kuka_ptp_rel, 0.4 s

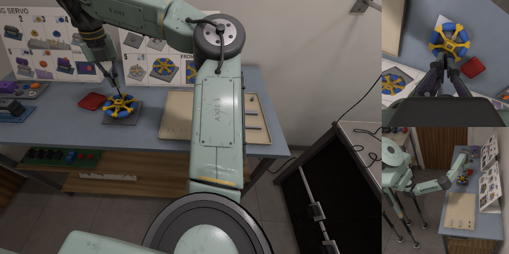R joints 0 113 -87 80 -68 97 47, 640 381 139, 0 0 -100, -57 82 0, 4. Torso joints 607. Base. Camera 230 16 490, 60 13 -79, 21 -98 0

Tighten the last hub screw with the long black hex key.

PTP_REL {A1 -0.38, A2 0.37, A3 -0.36, A4 -0.43, A5 0.51, A6 -0.15, A7 28.89}
GRIP(0.0)
SET_torso({t1 -1.1})
